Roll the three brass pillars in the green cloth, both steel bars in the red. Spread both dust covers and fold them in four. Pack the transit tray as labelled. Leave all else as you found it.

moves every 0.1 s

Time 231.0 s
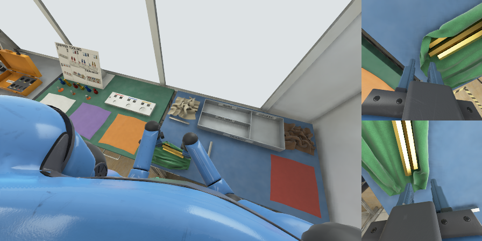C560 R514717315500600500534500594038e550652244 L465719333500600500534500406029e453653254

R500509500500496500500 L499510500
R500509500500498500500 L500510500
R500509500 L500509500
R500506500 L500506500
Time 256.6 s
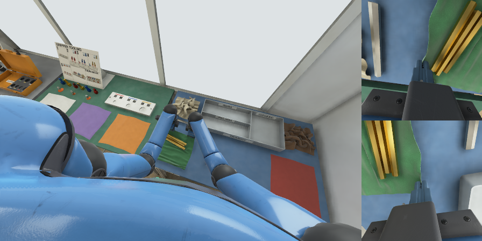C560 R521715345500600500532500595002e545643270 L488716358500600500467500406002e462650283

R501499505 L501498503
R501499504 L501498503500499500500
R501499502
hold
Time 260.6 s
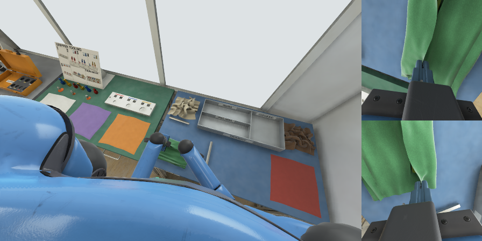C560 R513716321509596526530472591002e551653239 L478716331509596527470528409002e448651241

R498505493503500499500 L498505493503500499500
R497505493504500499500 L498505493503500499500
R498505494503500499500 L498504494503500499500
R498504494502500499500 L498504494503500499500
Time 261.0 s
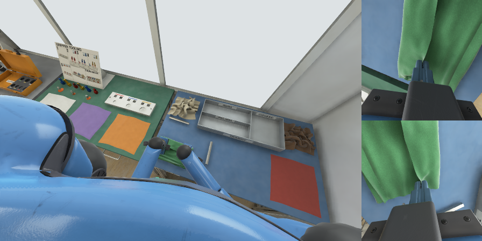C560 R512718318510595531530468590002e552653236 L477718328511595531470532410002e446650236

R499503496502500499500 L498503495
R499502497 L499502497502500500500
R499501498501500500500
L500501499
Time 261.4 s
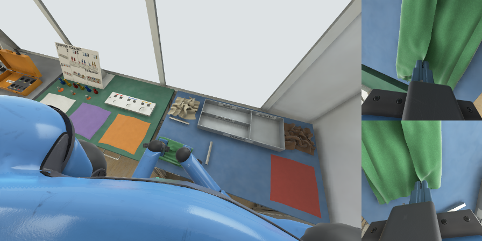C560 R512719317511594533530466589002e553653235 L477719327511594533470535411002e445649234

R500500500
hold
hold
hold
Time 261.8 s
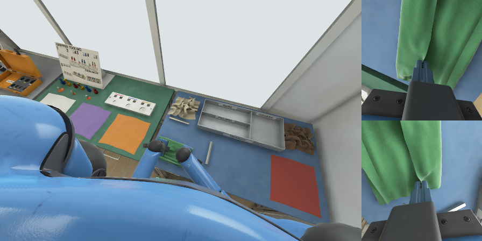C560 R512719317511594533530466589002e553653235 L477719327511594533470535411002e445649233

hold
hold
R500500500 L500500500
R500501500501500500500 L499501499
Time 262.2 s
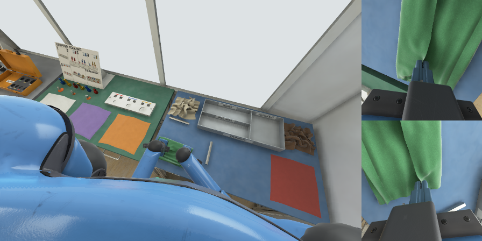C560 R512719317511594533530466589002e553653235 L477719327511594533470535411002e445649233

R500503499 L499503498501500499500
R500505498501500499500 L499504497
R500505498502500499500 L499505497502500499500
R499505498502500500510 L499505497502500500510
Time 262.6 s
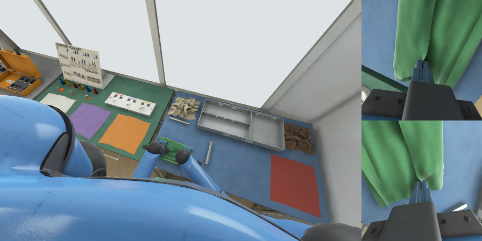C560 R512721316512593535530463588002e553653234 L477721326512593535471537412002e445648232

R499504498501500500505 L499504496501500500505
R499503498501500499510 L499503496501500500510
R499501497 L499502497
R499501496500500500516 L499500497500500500508
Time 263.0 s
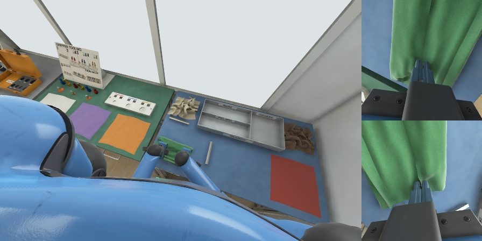C560 R511722315512592536529462588011e554653233 L476723324512593536471538412005e444648230

R499500495 L499500496
R499500495 L498500495
R498499494499500501500 L498499494499500500500
R497498494498500501500 L498498493498500500500
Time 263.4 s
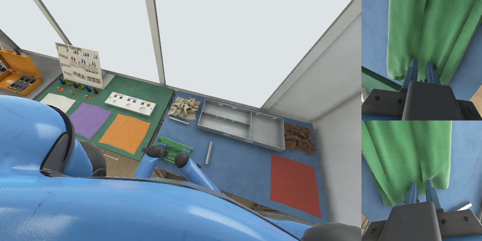C560 R510722313511593535530463588019e554653232 L475722322512593535471537412020e444647229

R498498495498500501500 L498498495498500501500
R499499496498500500500 L499499496498500501500
hold
hold
hold
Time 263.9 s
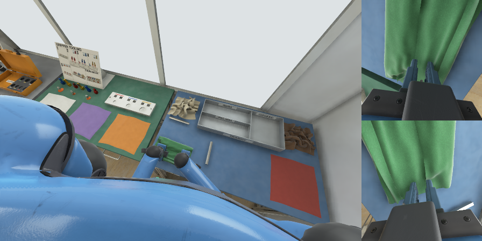C560 R510722311511594533530465589019e555653232 L475722321511594533470535411020e443647228

R499497499499500501500 L499497499499500500500
R499494498498500501500 L497494499498500501500
R499491496497500501500 L496491498497500501500
R498488494495500502500 L494488497495500501500
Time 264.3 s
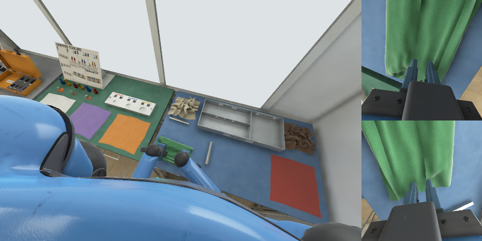C559 R510720310510595530530468590019e555653232 L474720320510595530470532410020e444647228

R496486491493500503500 L489486495492500502500
R495486488490500503506 L485486495490500504506
R494489485488500503500 L481489494489500505500
R493492484488500504510 L478493494488500504510
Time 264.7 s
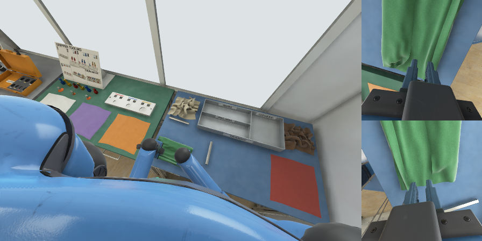C559 R507714305506598517531483593023e554653233 L468714318506598517469518407020e448648230

R493495485489500504500 L478496494488500504500
R494497487490500503500 L481497494490500504500
R496499490493500502500 L486498496493500503500
R498499493495500501500 L491500498495500502500
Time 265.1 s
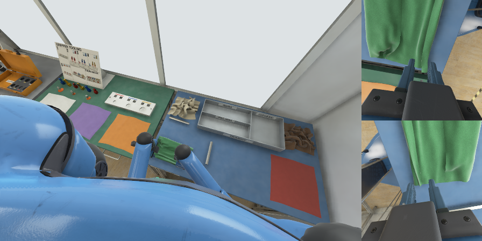C560 R505712299501600503532497595029e553653234 L460712315501600502468503405030e452650234

L496500499
hold
hold
R499500500
R499501500 L500501500
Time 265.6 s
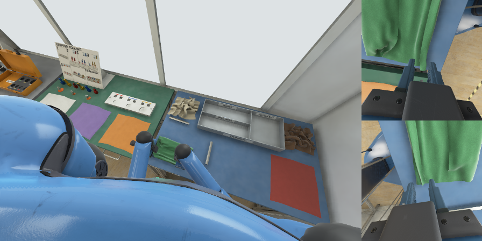C560 R505712299501600500532500595029e553653235 L459713315500600500468500405030e452650236

R500506499 L497506500
R500512499 L495512500
R500518499 L493517499
R500520499 L493520500
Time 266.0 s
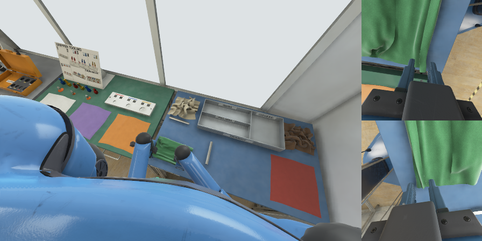C559 R504717298501600500532500595029e553653235 L457717315500600500468500405030e453650236

R500517499 L495518500
R500513500 L498513500
R500508500 L500508499
R500504500500500501496 L500504500500500500495
